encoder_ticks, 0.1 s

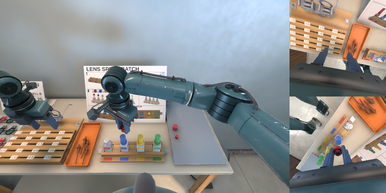R joints 78 1 -81 86 78 -98 -61, 405 79 964, -2 -1 -100, 59 81 -2, 24. L joints 32 67 -26 112 71 -100 -148, 415 377 963, 10 1 -99, 2 -100 -1, 60. Torso joints 426. Base. Head 0 40. Camera 114 0 1363, 76 0 -64, 0 -100 0
2930,2056,1126,3021,2935,932,1357,24,2411,2808,1755,3321,2854,914,359,60,426,0,0,2048,2049,2504

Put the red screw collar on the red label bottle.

2945,1955,1109,2909,2937,957,1084,16,2411,2807,1755,3321,2854,914,359,60,426,0,0,2048,2048,2504
